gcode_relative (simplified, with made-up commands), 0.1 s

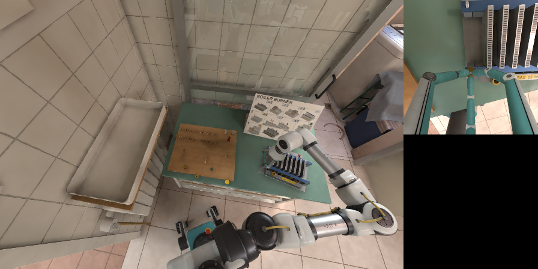R 310 -523 83, 0 0 -100, -98 -19 0, 7, tips 0 -10 200, 9 5 199, -8 5 200. Base. Camera 157 -36 991, 47 -18 -86, -36 -93 -1

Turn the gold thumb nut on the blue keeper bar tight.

G91 G1 X0.0 Y0.0 Z0.0 A0.0 B0.0 C12.5 S7.5
